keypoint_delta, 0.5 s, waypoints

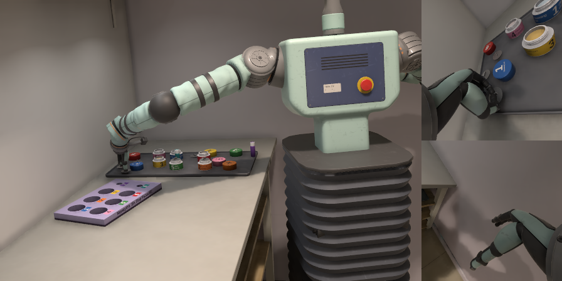R 475 381 1867, 0 100 -1, -7 1 100, 81, tips 13 -10 103, 18 89 104, 3 90 105. L -350 531 1697, 0 100 0, 34 0 -94, 0, tips 15 -31 90, 16 -44 91, 6 -36 59. Base. Camera 544, -2 25 97, 100 8 0

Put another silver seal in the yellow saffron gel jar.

R501500499500500501500500501t500500500m500500500 L558447530504500502495500497t500497499i500503498m500500495 B500500500
